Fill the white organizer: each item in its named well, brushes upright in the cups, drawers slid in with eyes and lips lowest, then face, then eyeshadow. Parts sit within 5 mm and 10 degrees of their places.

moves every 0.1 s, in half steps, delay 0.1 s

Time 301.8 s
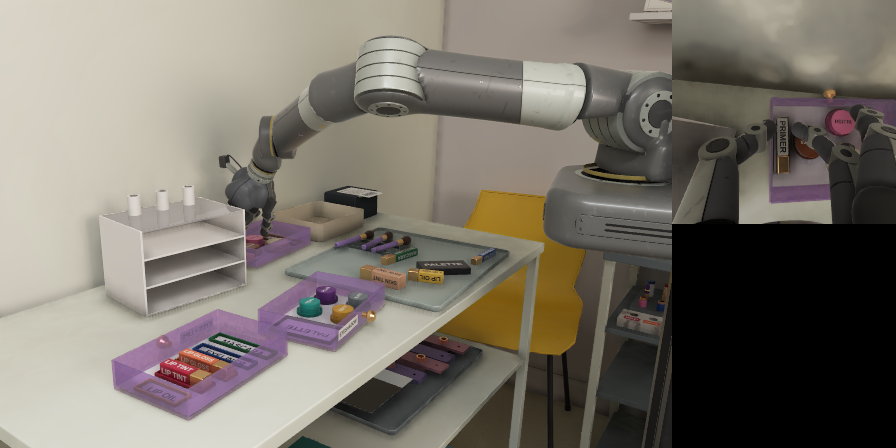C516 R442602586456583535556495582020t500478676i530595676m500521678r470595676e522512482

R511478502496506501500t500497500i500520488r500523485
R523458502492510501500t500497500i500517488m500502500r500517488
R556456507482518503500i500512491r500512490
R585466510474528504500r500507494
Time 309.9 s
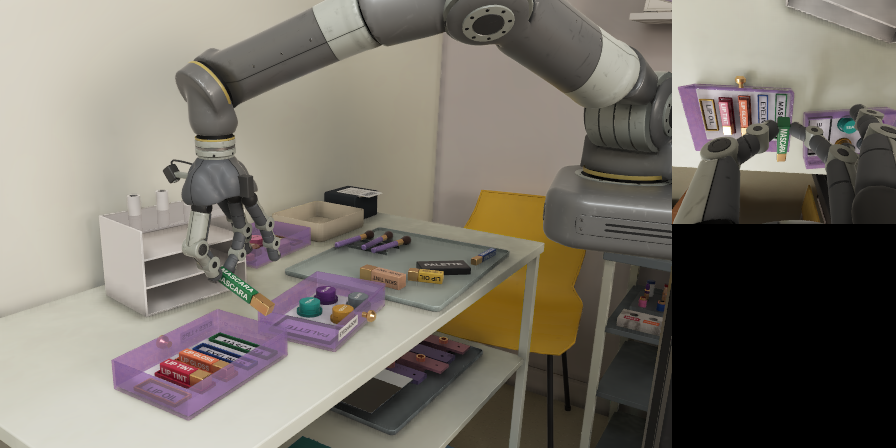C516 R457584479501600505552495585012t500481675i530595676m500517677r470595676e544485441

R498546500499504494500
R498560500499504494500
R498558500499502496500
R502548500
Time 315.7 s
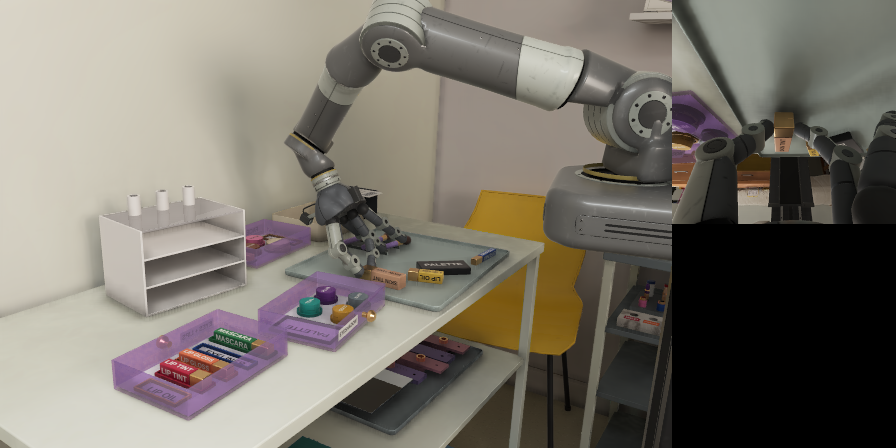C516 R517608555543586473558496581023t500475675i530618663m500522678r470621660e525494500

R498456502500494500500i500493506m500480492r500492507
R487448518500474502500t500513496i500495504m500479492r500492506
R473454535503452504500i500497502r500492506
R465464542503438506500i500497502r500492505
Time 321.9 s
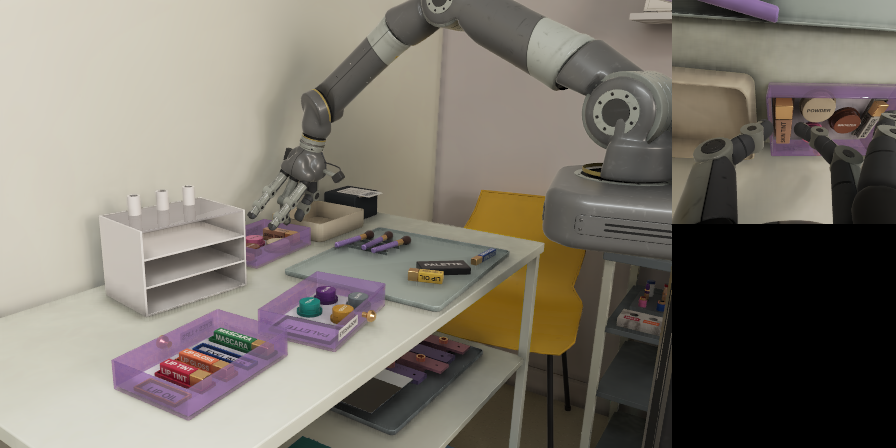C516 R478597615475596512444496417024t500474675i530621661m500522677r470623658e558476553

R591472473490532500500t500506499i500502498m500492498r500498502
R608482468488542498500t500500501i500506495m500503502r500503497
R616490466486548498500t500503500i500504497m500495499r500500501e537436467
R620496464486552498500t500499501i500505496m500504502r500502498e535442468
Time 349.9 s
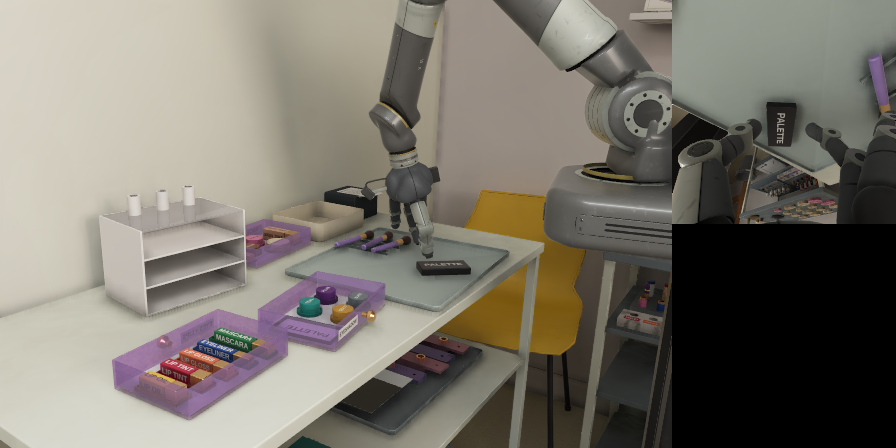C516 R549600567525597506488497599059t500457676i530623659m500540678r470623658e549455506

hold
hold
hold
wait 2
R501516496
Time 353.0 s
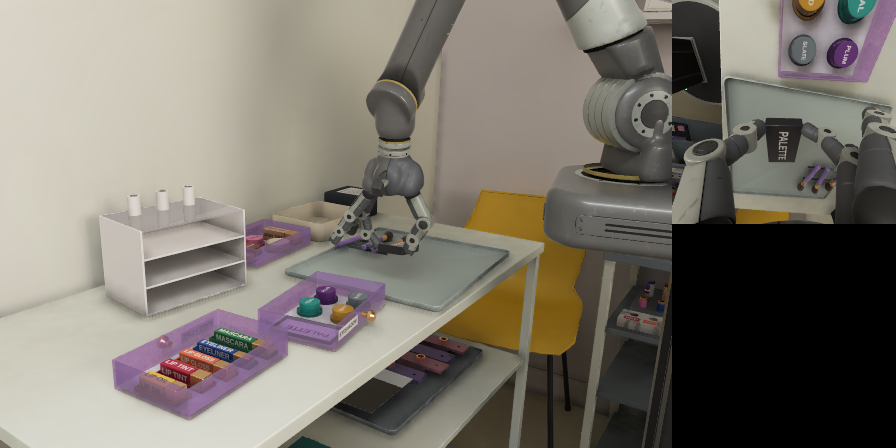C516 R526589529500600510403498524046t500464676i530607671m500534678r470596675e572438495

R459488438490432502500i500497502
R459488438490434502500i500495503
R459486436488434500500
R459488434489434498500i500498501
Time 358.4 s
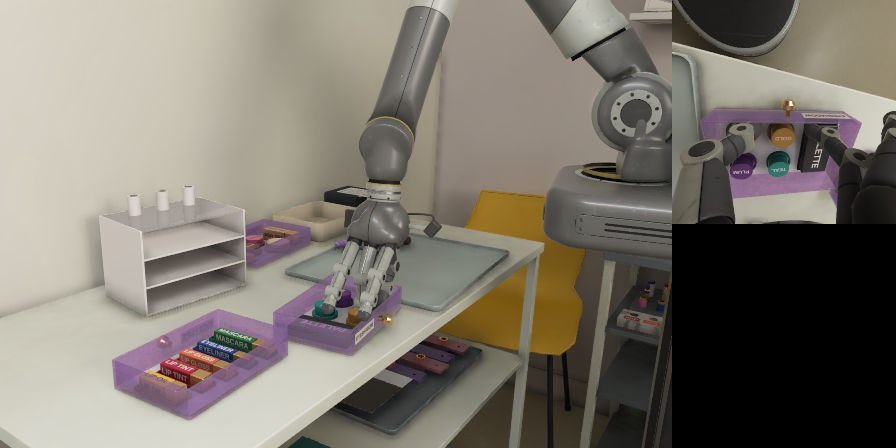C516 R521606496494599488458486410056t500459676i530624657m500539678r470625657e562446511

R515500493
hold
hold
hold
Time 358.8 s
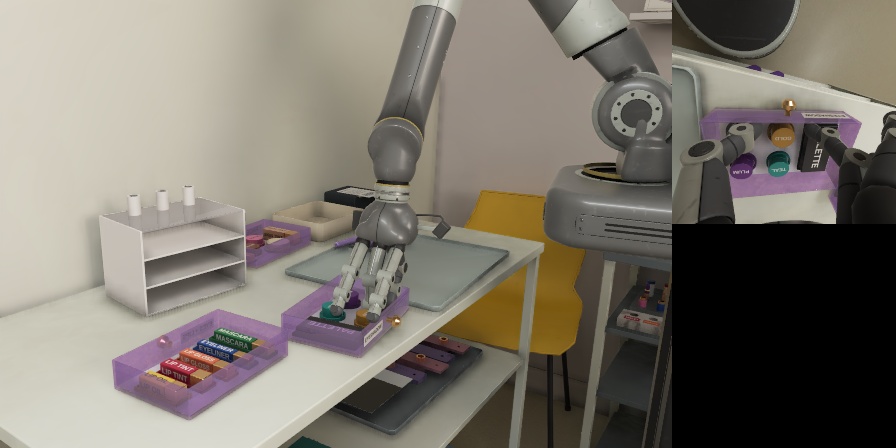C516 R523606495494599487458486410056t500459676i530624657m500539678r470625657e562445511

hold
R496484501m500501500
R494468503500502500500t500504500m500496500
R498458511498510498500t500512500m500488500
R503456520495522497500
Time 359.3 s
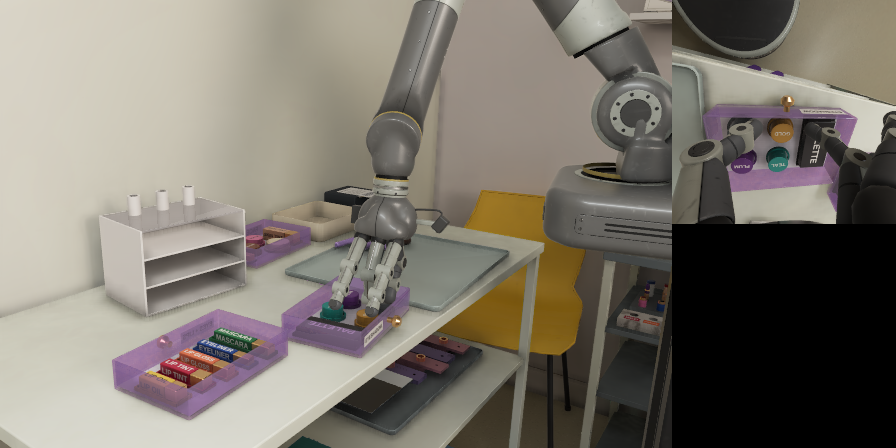C516 R522600496494599487455486412049t500462676i530624657m500535678r470625657e567442510

R505468542493542497500t500512500m500488500
R508482561493560495500t500511500m500489500
R507492568491568493500t500505499i500498502m500492498r500498502
R507496566488568492500t500502500i500501500m500497500r500500499e514500520
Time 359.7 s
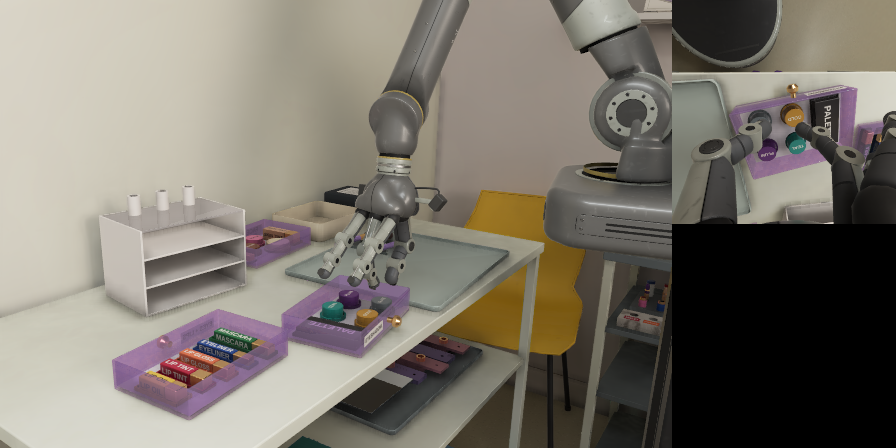C516 R523595507491598485424484438023t500475676i530624657m500521678r470625657e574439515

R508498560488568492500t500502499i500500501m500497499r500499500e507502519
R507500556490568491500t500507498i500496504m500490497r500496503
R509502555490568491500t500501500i500499500m500499500r500501499
R509504553488566490500t500505499i500498502m500493498r500499502
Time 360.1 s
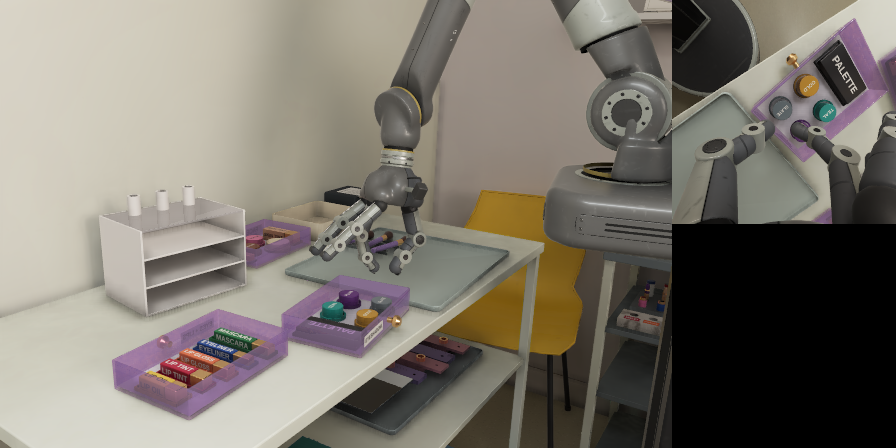C516 R525595520489598481402486486013t500478674i530622659m500515676r470622659e576439519

R507502552486566490500t500500501i500503497m500505502r500503498
R507502552486566490500t500502500i500501500m500497500r500500501
R508504549488566488500t500499501i500501499m500505502r500501499
R506504548488566488500t500499501i500502498
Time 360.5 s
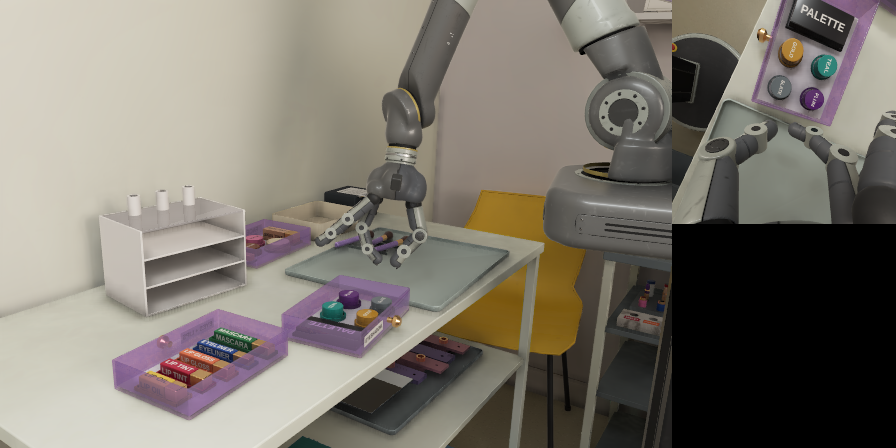C516 R527595530486597478405494531013t500479675i530623659m500516677r470624658e576441524

R504502546486566488500r500502498
R506502546486566488500r500503497
R508504547486566486500
R508504545484566487500
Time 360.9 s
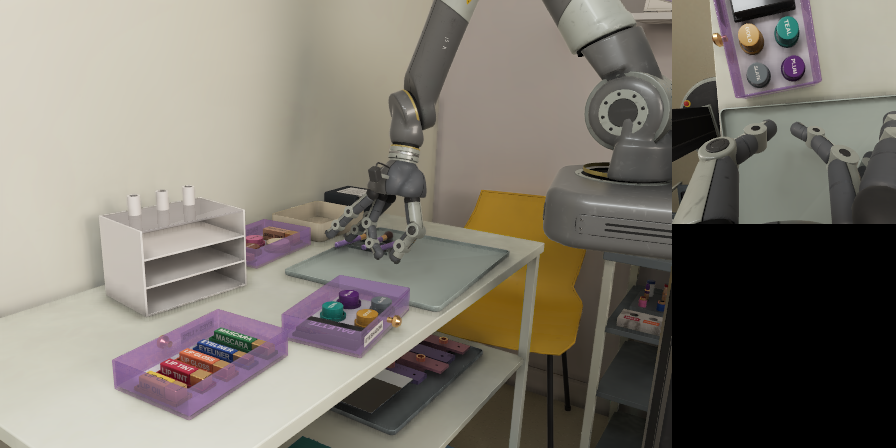C516 R529596541483595475438510578018t500478676i530625657m500519678r470622659e574443527

R506502546484566487500
R508502545483564485500
R506502546483564485500
R505504544483564485500
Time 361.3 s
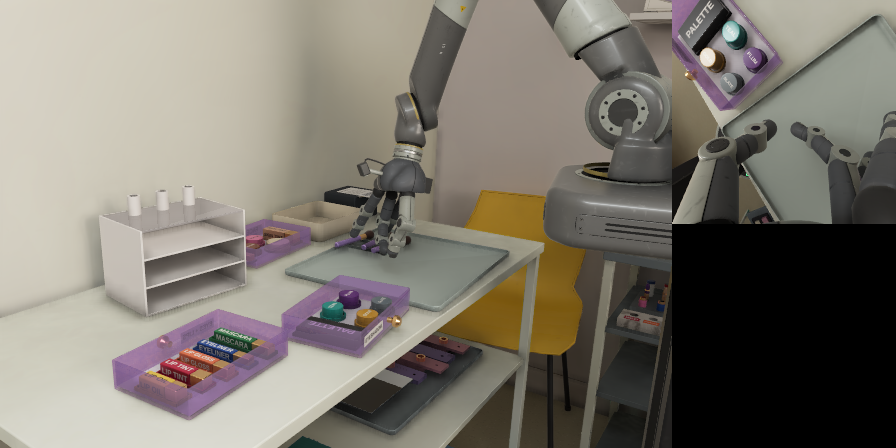C516 R530597551480594471485526595018t500478676i530625657m500519678r470622659e571446530

R506504546483564485500
R506504546481564483500
R506504546481564483500
R506504546481562483500
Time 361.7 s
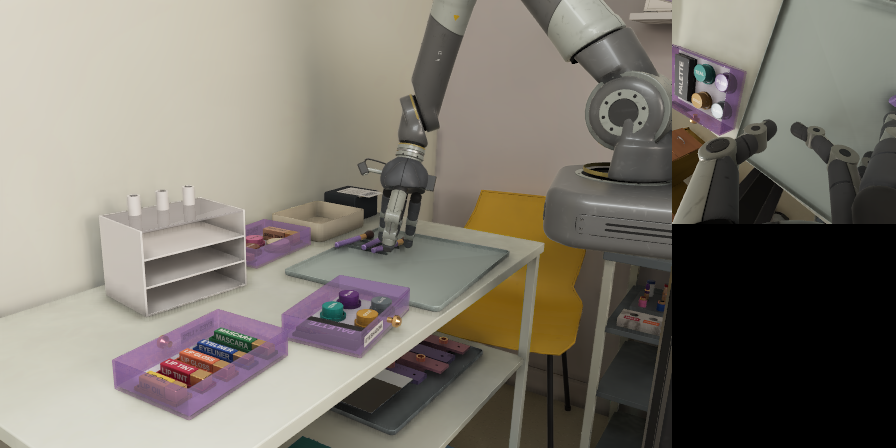C516 R531598561477592468535538585018t500478676i530625657m500519678r470622659e567451534

R506502546481562481500
R508502547481562481500
R508504547479562481500
R508504549478562479500
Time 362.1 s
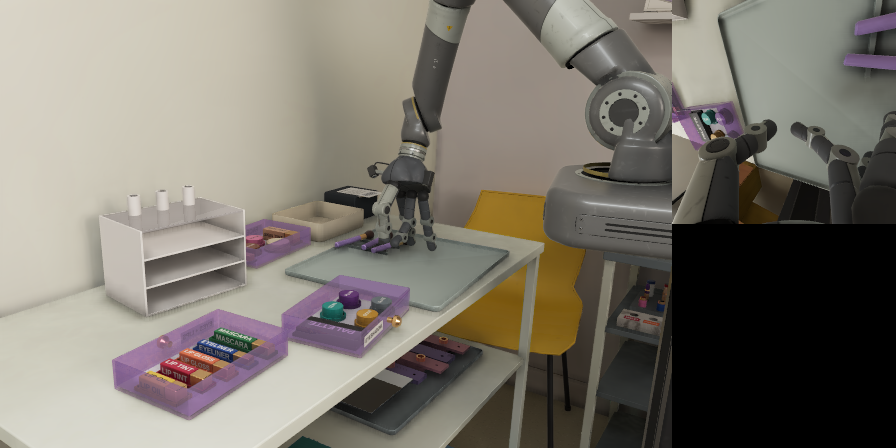C516 R533598570475590466571541557018t500478676i530625657m500519678r470622659e563457538

R507504552478562477500
R506504550478562479500
R507504552478562479500e477540520
R507504556476562478500
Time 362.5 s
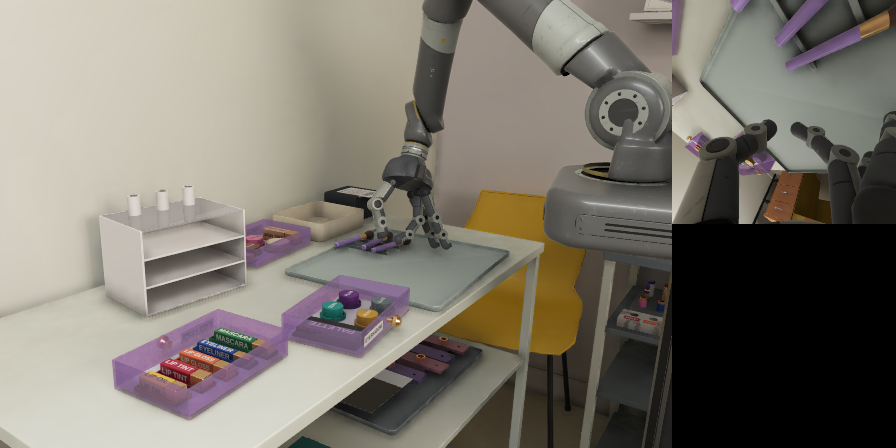C516 R534599581472588463594534510018t500478676i530625657m500519678r470622659e558465543

R508504558476560478500
R510504561476560478500
R511504563476560476500
R509506565476556478500
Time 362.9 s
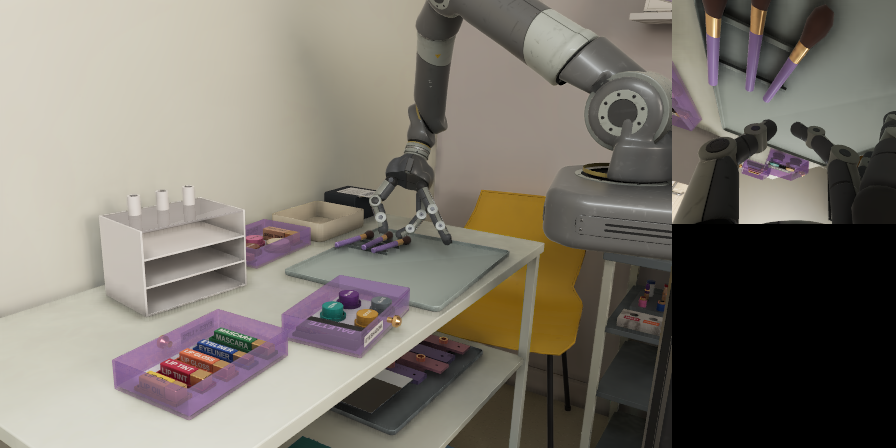C516 R536600596469586459589510455018t500478676i530625657m500519678r470622659e555475550

R505506556481544481500
R507504543487532486500
R504502526493520493500
R502500512498510498500
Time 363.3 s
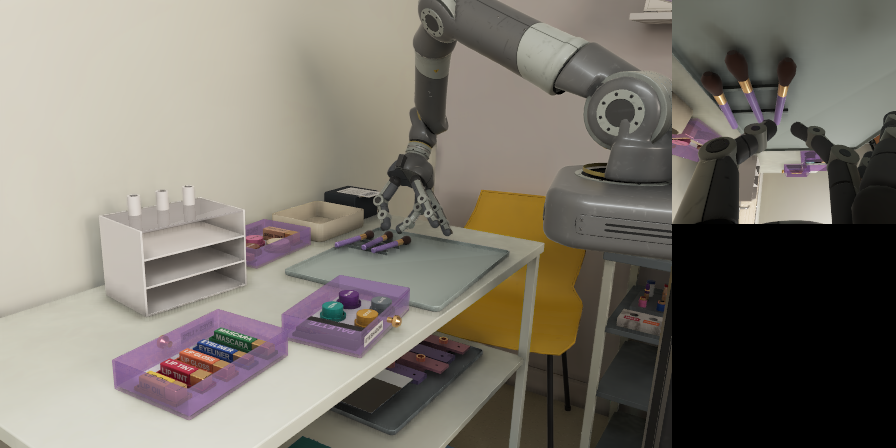C516 R538600605468585457575495434018t500478676i530625657m500519678r470622659e555484556

hold
hold
hold
hold
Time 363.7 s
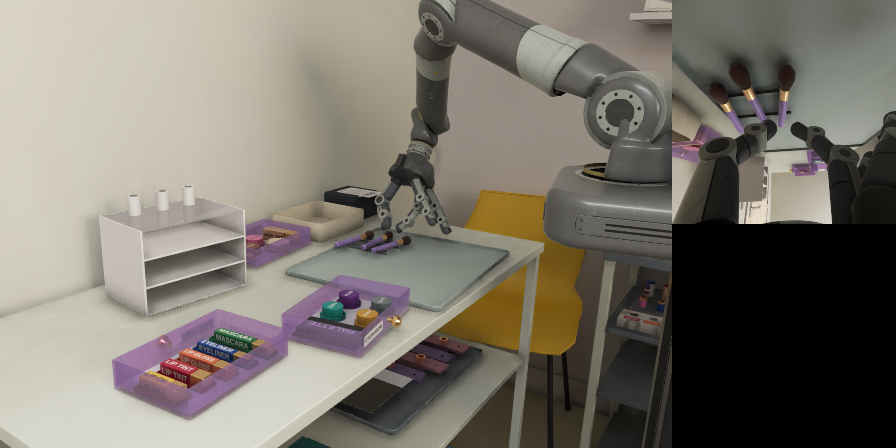C516 R538600606467585458573495432018t500478676i530625657m500519678r470622659e555483556

hold
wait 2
R500526500
R500550502
R500554502
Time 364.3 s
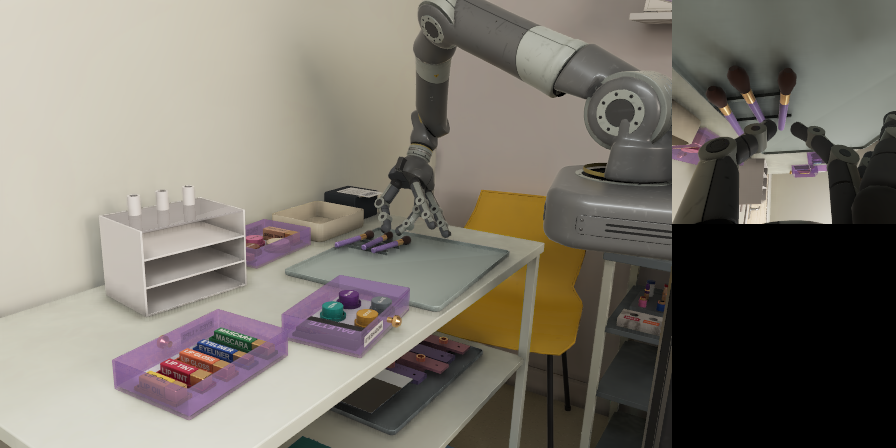C516 R538607607467585458574495432018t500478676i530625657m500519678r470622659e555487558

R498538500t500504500m500496500r500503497
R500522498t500505500m500495500
Rt500505500
Rt500505500m500495500r500503497
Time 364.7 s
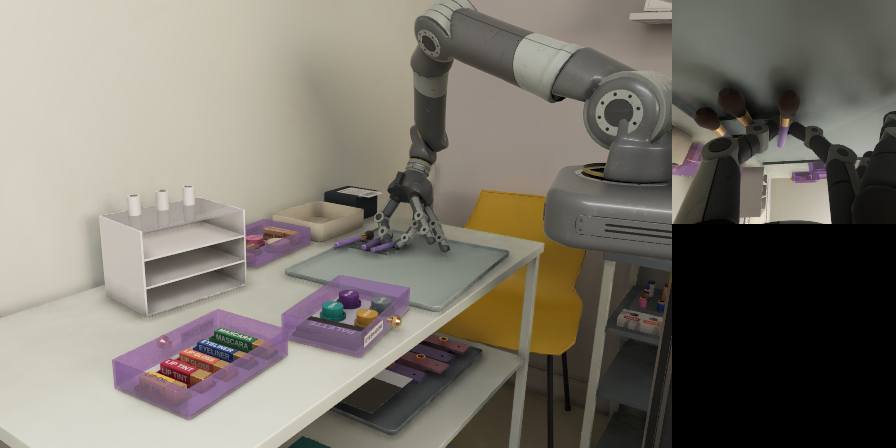C516 R537611607467585458574495432011t500482676i530625657m500516678r470621660e554491559

Rt500502499m500496499
Rt500506497i500495504m500489495r500500499
Rt500511495i500493506m500482491r500497503
R500498500t500510496i500493506m500485493r500493505
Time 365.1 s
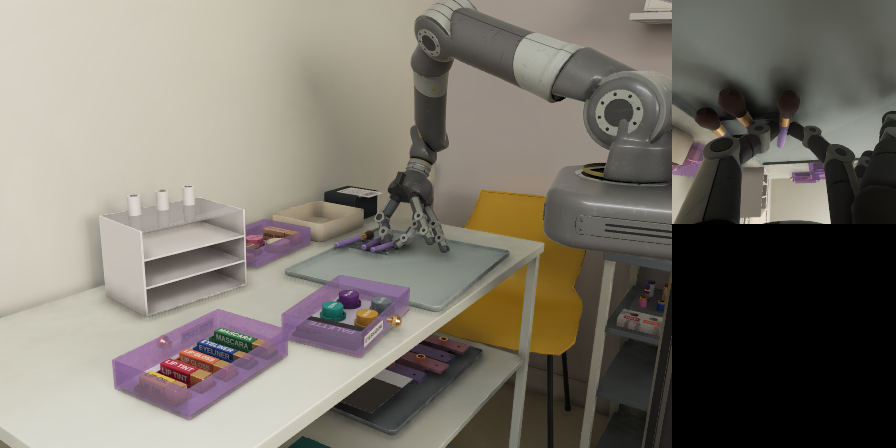C516 R538611607467585458574495432007t500483675i530620661m500514677r470618663e554491559

R500476500500500498500t500505498i500492506m500493497r500493506
R498448498502496498500i500492506r500492505
R489426494507490495500i500492506r500492505
R475414486511484490500i500492505m500491497r500492505
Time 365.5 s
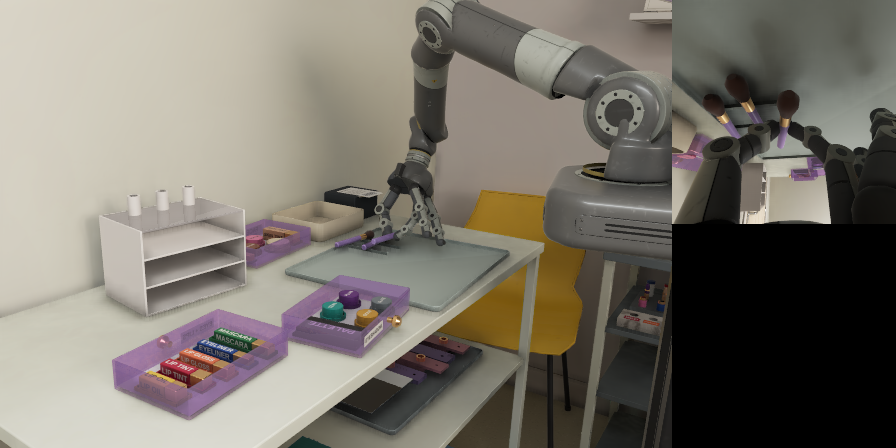C516 R537602606470586459576495435008t500483675i530612667m500515677r470609669e554484555

R453410473516476485500t500507498i500492505m500489496r500492505
R428410459521470482500t500508497i500492505m500487495r500492504
R410420446525466482500t500509496i500492505m500485494
R401434440528462483500t500511496m500483493r500496502
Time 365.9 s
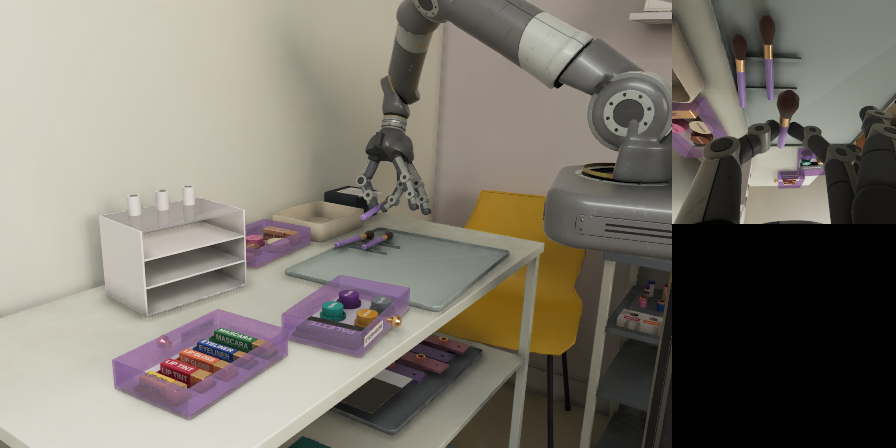C516 R520581597491595471589494454008t500483675i530601674m500514677r470599674e547471534

R394448437530460485500t500512495i500497502m500482492r500495502
R391456433534460486500i500499500
R391460431537458490500t500510496m500484493
R391462431537456492500t500511495m500482492
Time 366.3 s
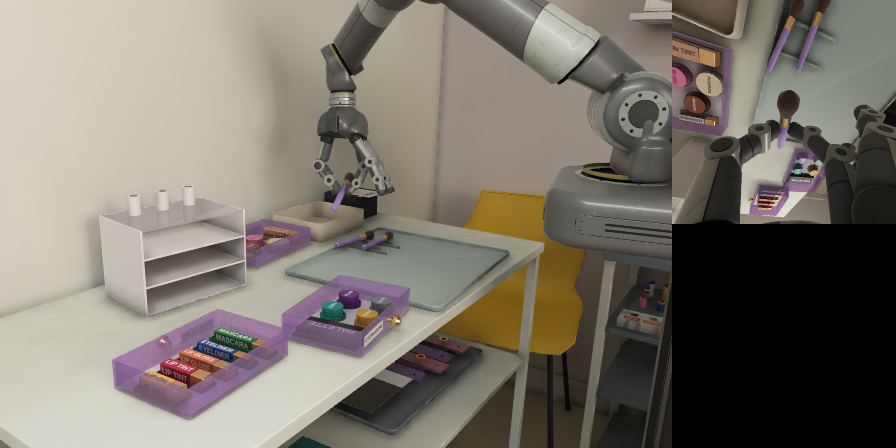C516 R500573585505600493597494478007t500483675i530599675m500514677r470595676e540467509

R391464431540456495500i500498501
R393464431540456499500i500497501
R395464430541456503500
R397464432542456507500
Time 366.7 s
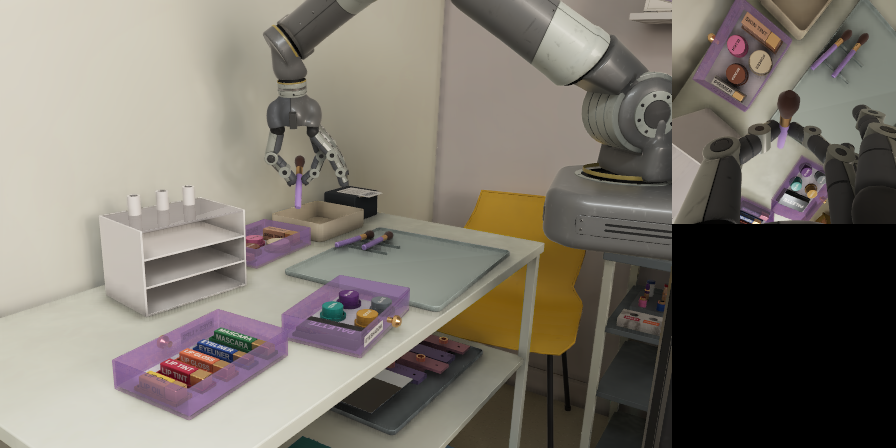C516 R476564571503597524599494510007t500484675i530596676m500514677r470595676e538467486

R398466434540456509500i500498501
R398466434538456512500
R398466434537456516500
R400466438536458518500
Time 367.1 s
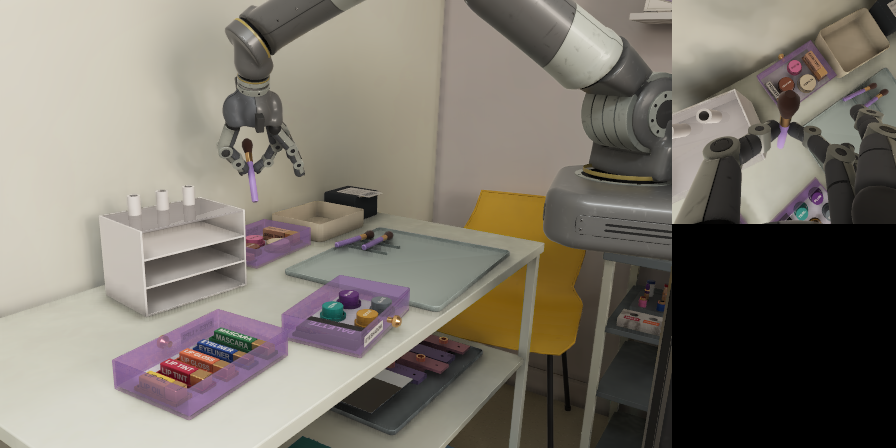C516 R450555555480583551589494545007t500484675i530594677m500514677r470595676e541469467

R400466438532460521500
R400466438528462524500
R401468440524464524500
R399472442522466523500
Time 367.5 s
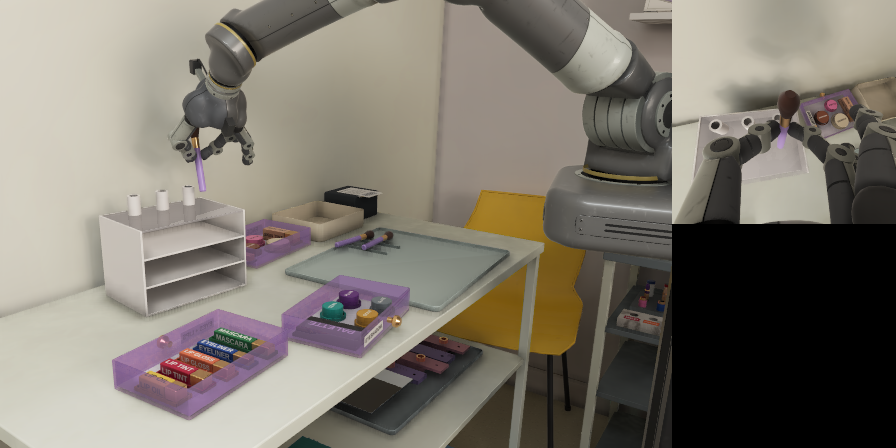C516 R427547541452566557574496567007t500484675i530594677m500514677r470595676e543473456

R404476445520470521500
R415484451515476518500
R440500468508482513500
R465518484504490510500
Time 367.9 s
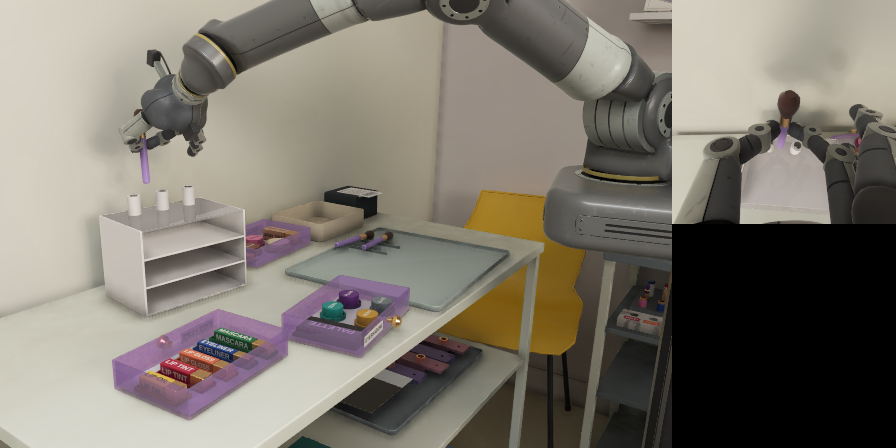C516 R411544531437556554563496577007t500484675i530594677m500514677r470595676e540480453

R483518497503496506500
R494510501
R498502502t500507497m500487495
Rt500504499i500499500m500493498r500499500
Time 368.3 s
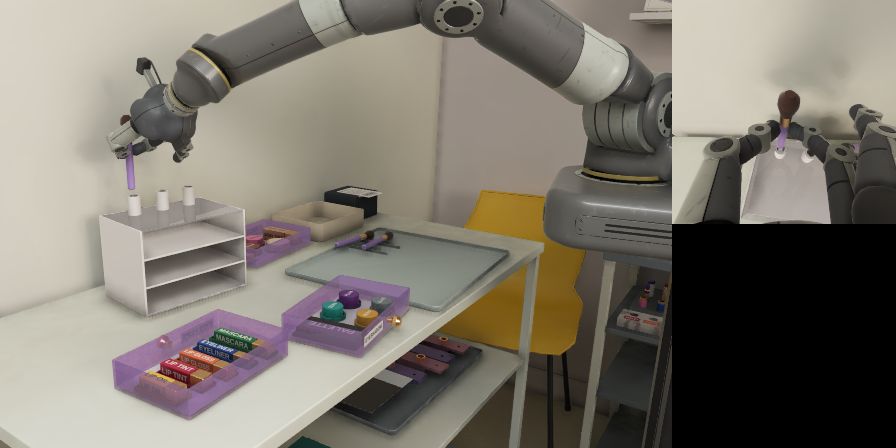C516 R408547531435553554562496578007t500483675i530594677m500514677r470595676e539483452

hold
Rm500492497
Ri500501500r500501500
hold
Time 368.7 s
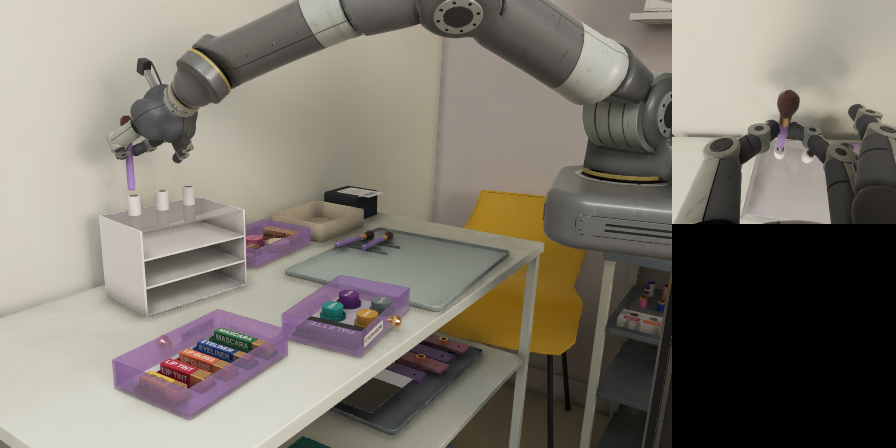C516 R408547531435553554562496578008t500483676i530594677m500514678r470594676e539482453

hold
R504508499500498502500
R508514497502498502500
R506516497
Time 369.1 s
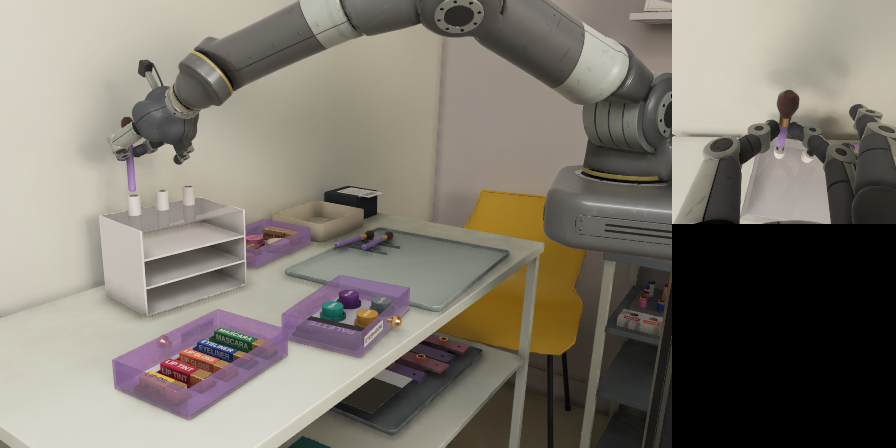C516 R409548531434553554561496579008t500483676i530594677m500514678r470595676e539483452

R502516498
R500516500
R500514500
hold
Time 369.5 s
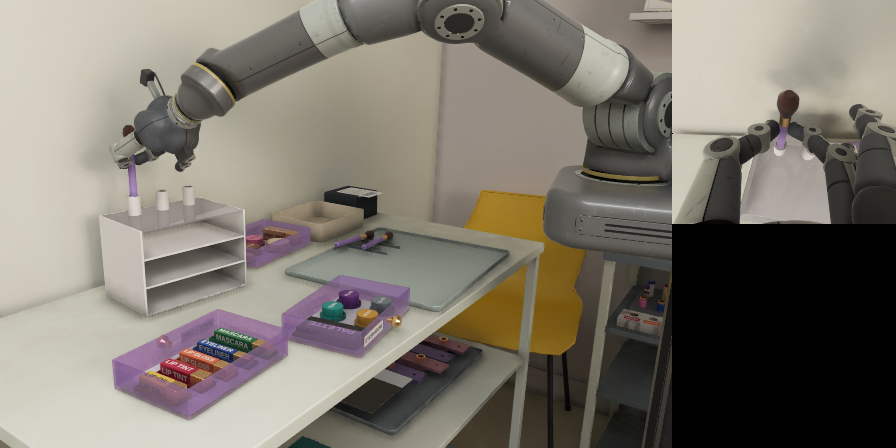C516 R409552530434552554561496579008t500483676i530594677m500514678r470595676e539485451

hold
R500500502
hold
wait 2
R500512500
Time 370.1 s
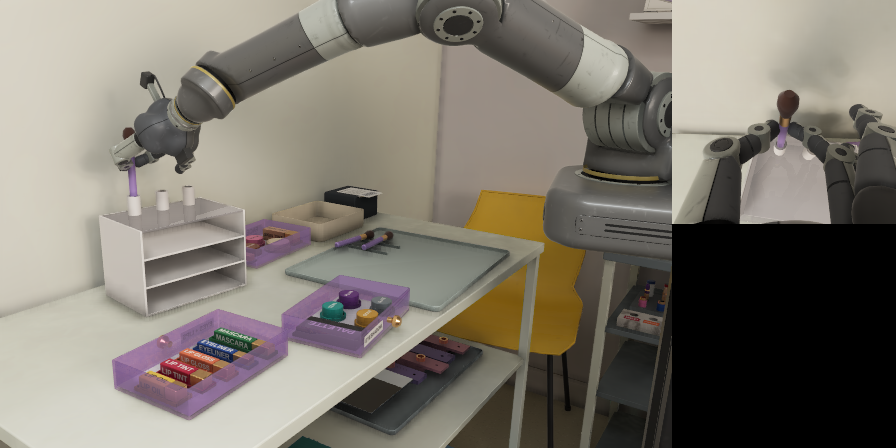C516 R409552530434552554561496579008t500483676i530594677m500514678r470595676e538485451

R500524500
R500530500
R500524500t500504499m500494498
R502514502t500501499m500498499
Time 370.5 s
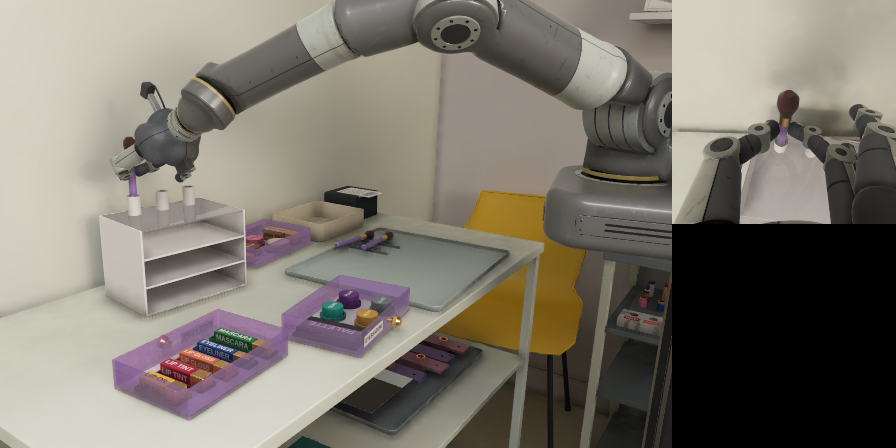C516 R409558530434552554561496579009t500482676i530594677m500515678r470595676e537488451

R502506502t500499500m500501500
R500502500t500498500m500502500
Rt500497500m500503500
Rt500495500m500504500
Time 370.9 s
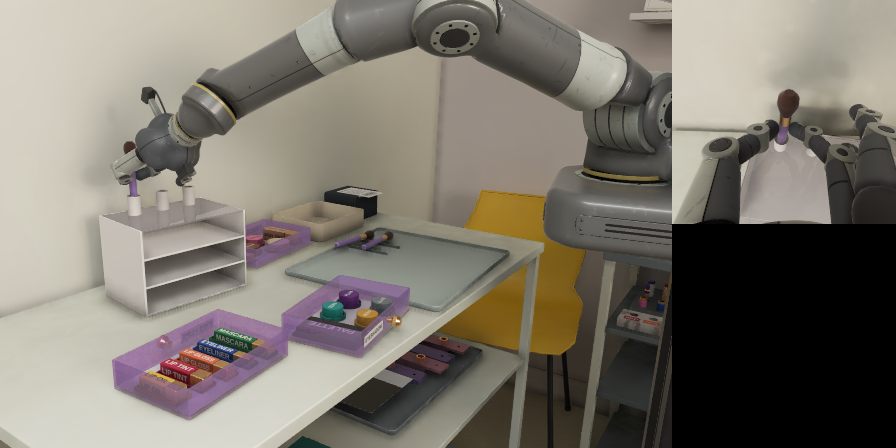C516 R409559530434552554561496579013t500480676i530594677m500517678r470595676e537489450

Rt500493500i500515492m500507500r500514492
Ri500520488m500506500r500517491
Ri500521487m500505500r500517490
Ri500516489r500515490
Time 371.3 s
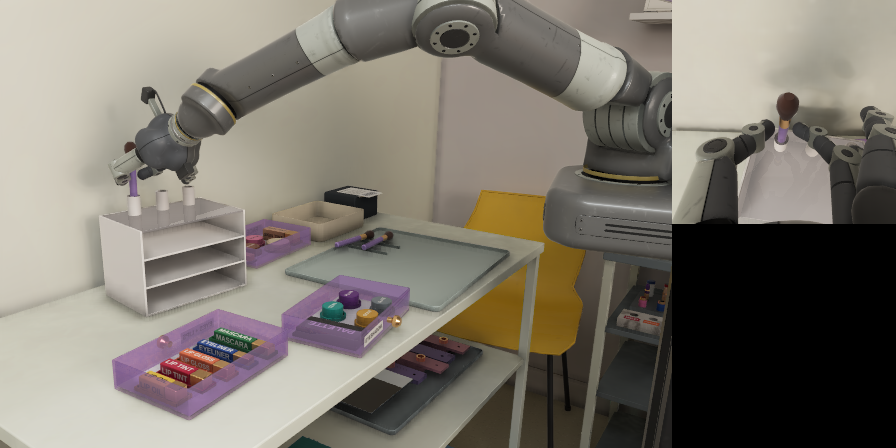C516 R409559530434552554561496579026t500474676i530615665m500524678r470612667e537489450

Ri500511491r500513490
Ri500507494r500511492
hold
Ri500505496
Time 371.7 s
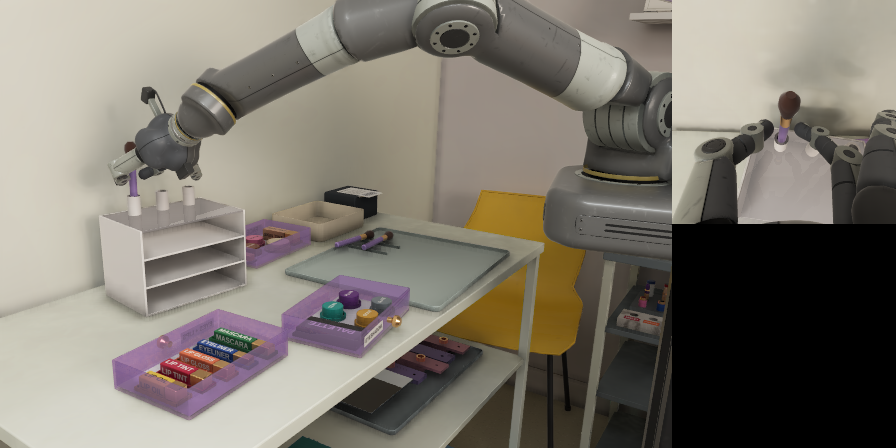C516 R409559530434552554561496579027t500474676i530620661m500525678r470624658e537489450

Rr500501499
hold
hold
hold
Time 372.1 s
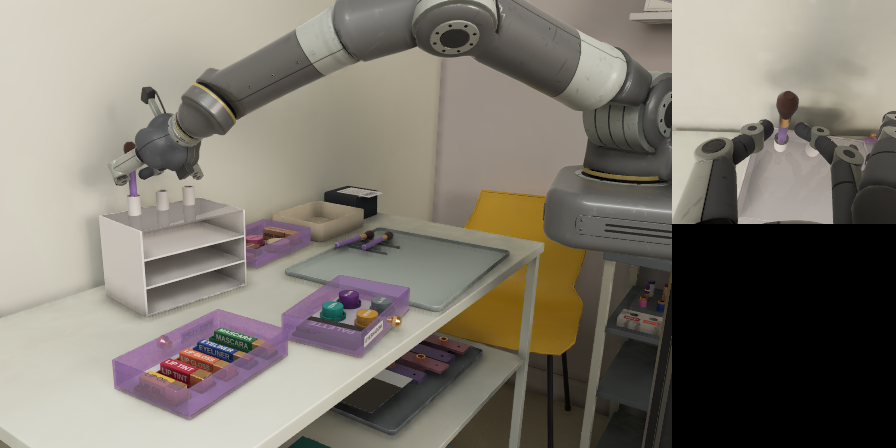C516 R409559530434552554561496579028t500474676i530625657m500525678r470625657e537489450

hold
hold
hold
hold
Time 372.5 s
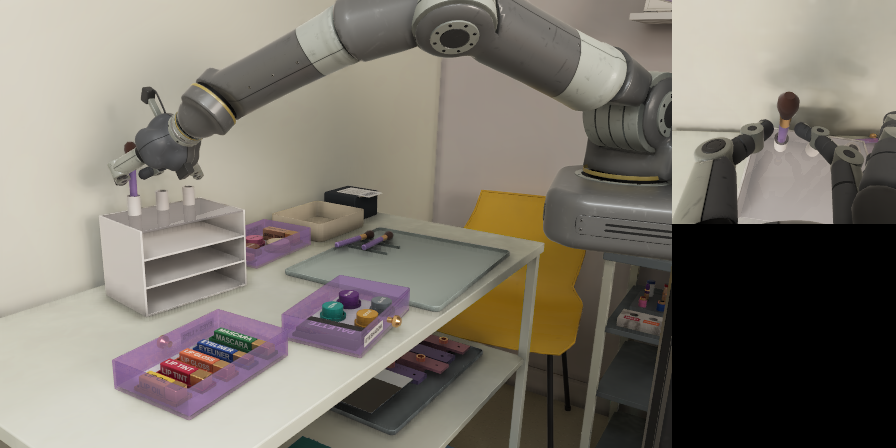C516 R409559530434552554561496579028t500474676i530625657m500525678r470625657e537489450

hold
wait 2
R502500500500502500500
R511488494
R520472485
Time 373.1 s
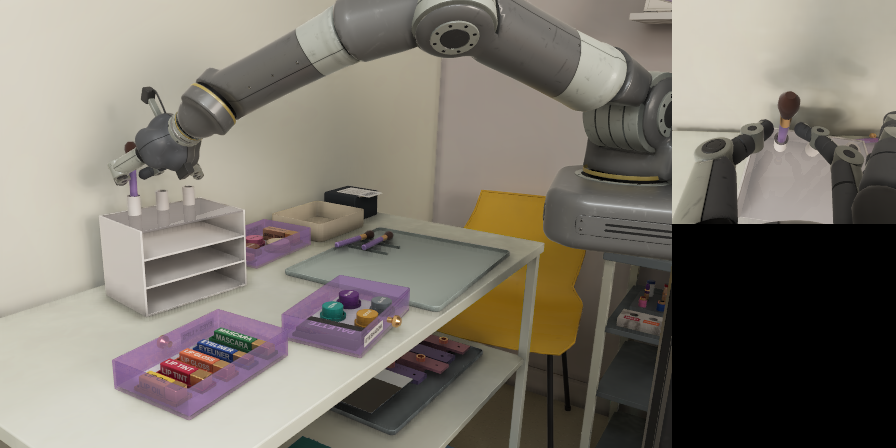C516 R409559530435553554562496578028t500474676i530625657m500525678r470625657e538488449

R530456475
R536454476t500504500m500496500
R542478499494502499500m500495500
R550506530486504500500t500501500m500498500
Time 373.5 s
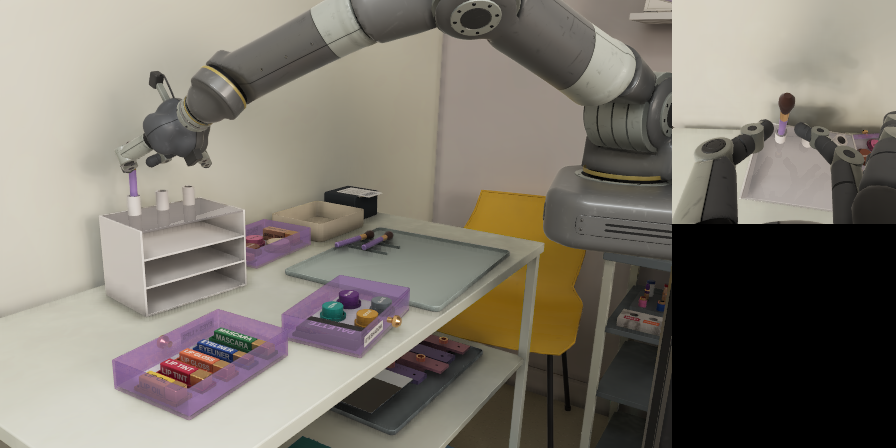C516 R416550525434553554562496579025t500475676i530625657m500523678r470625657e545479446

R566526558478508502500t500506498i500497502m500492497r500497503
R580532568470512503500t500502499i500499501m500496499r500499500
R584532565466514502500t500507498i500495504m500490497r500496504
R580530564465514500500t500510497i500492506m500486495r500494505
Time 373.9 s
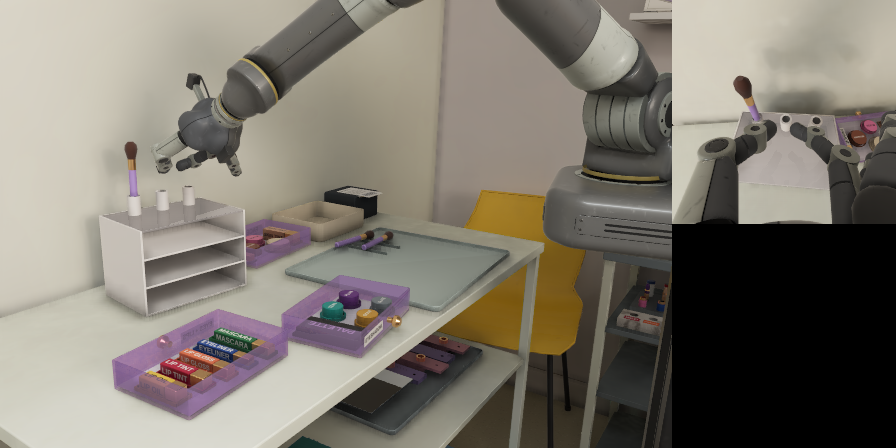C516 R434557539438562547568514572013t500479675i530623658m500516676r470621660e549462462

R570528557467512499500t500500501i500501499m500500501r500503497
R563524550471512499500t500496502i500505496m500508503
R559520547473514498500m500511504
R556522545471514499500
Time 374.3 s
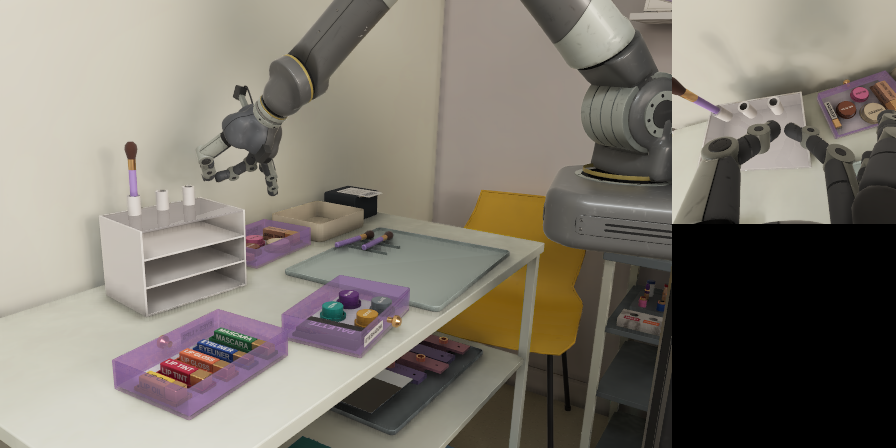C516 R449563550442571539575529560013t500480675i530624657m500517677r470624658e554450485

R559524547469516497500r500501499
R561522551469516497500
R563524550469518495500e531486588
R575528562463522494500e527492579
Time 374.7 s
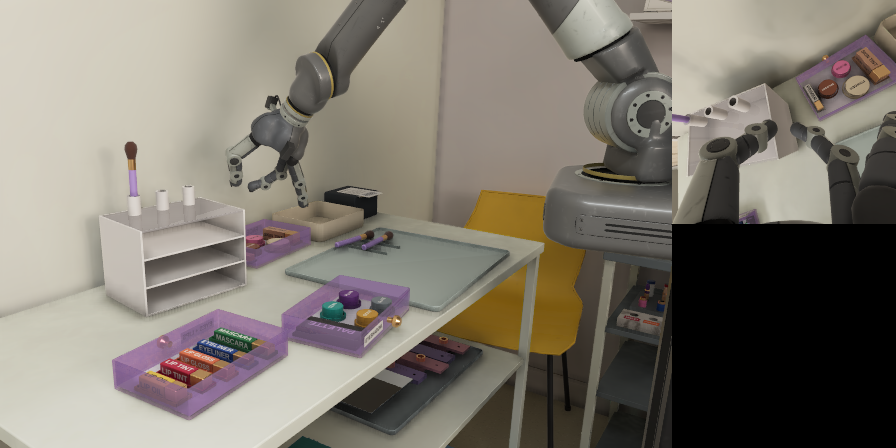C516 R460567559446579530581539544017t500479676i530625657m500519678r470624657e561445505

R587536573456528491500e525498577
R594538579454532490500e516506572
R597540581455534487500
R594540577457534487500
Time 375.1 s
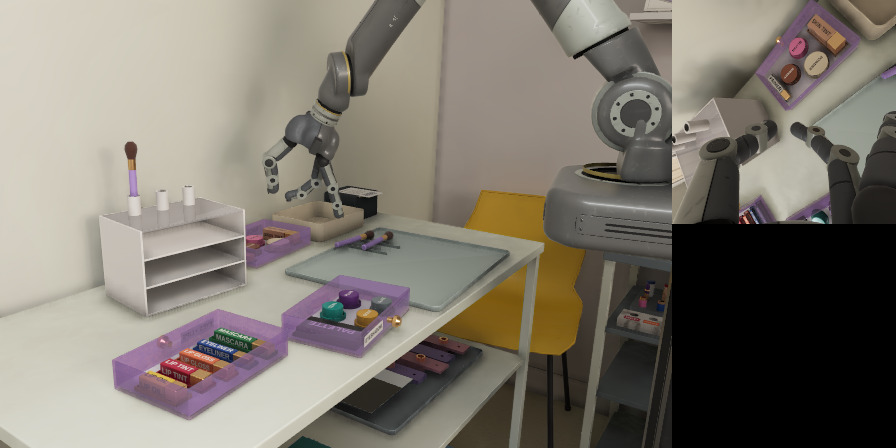C516 R480575574456589514590542511017t500479676i530625657m500519678r470624657e565446520

R594540577461534484500
R596540579462532482500
R596540577466532481500
R594542577470532481500
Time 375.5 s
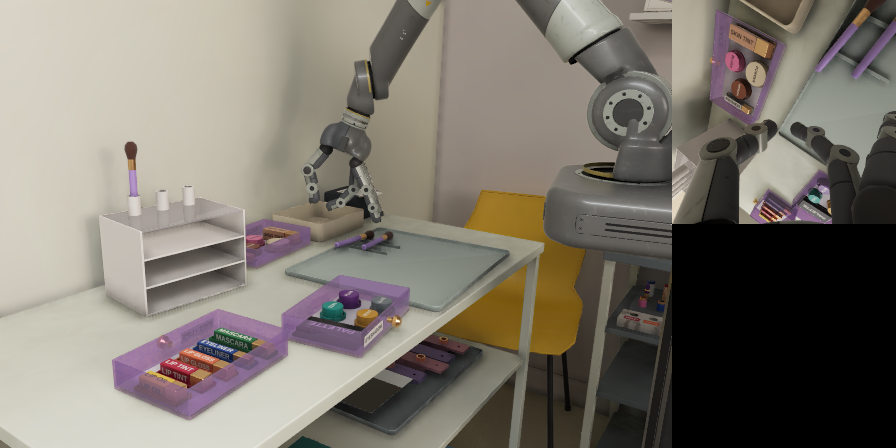C516 R504585592470595495592528473017t500479676i530625657m500519678r470624657e563453533

R594542576472528480500
R589544572475524482500
R580544566481522483500
R559540547488516488500
